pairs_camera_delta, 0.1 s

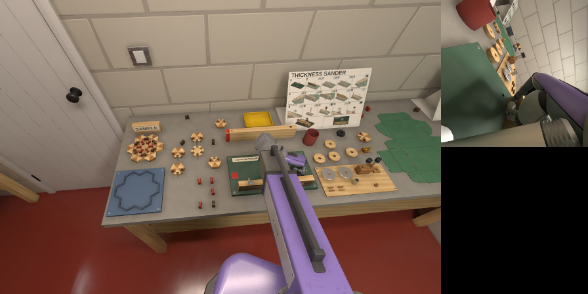R 344 120 891, 31 86 41, 95 -25 -19, 0, tips 15 34 122, 16 62 122, 7 32 77, -8 29 70, -16 30 60. Base. Camera 829, 0 -60 -80

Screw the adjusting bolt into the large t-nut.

position x=-1 y=+0 z=+1 rotation rx=+1.5 ry=+6.1 rz=-5.3 thumb thumb_x=+1 thumb_y=+3 thumb_z=-1 index index_x=+0 index_y=-2 index_z=-1 middle middle_x=+0 middle_y=+0 middle_z=-2 ring ring_x=+0 ring_y=-1 ring_z=-3 little little_x=+0 little_y=+1 little_z=+1 | base forward=+0 left=+0 turn_left=+0.0
